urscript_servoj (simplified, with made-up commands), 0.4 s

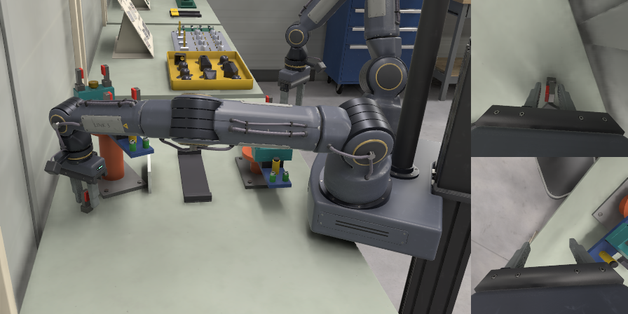R joints -17 13 -31 129 -22 37 20, 323 -280 971, 0 0 -100, 28 96 0, 80. L joints 26 74 46 38 -59 79 -91, 656 320 882, -1 -11 -99, 100 -8 0, 33. Torso joints 577. Base. Camera -13 1175 1536, 30 -84 -45, -93 -35 4
right: servoj([-0.3035, 0.2291, -0.5469, 2.2537, -0.3775, 0.6439, 0.3557])
right: rq_move(69)
left: servoj([0.4620, 1.2985, 0.8059, 0.6692, -1.0376, 1.3871, -1.5882])
left: rq_move(177)
set_torso([0.577])
set_base([0.000, 0.000, 0.0000])

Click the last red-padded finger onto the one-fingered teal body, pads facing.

left: servoj([0.4634, 1.2978, 0.8061, 0.6699, -1.0374, 1.3871, -1.5892])
left: rq_move(254)
set_base([0.000, 0.000, -0.0004])
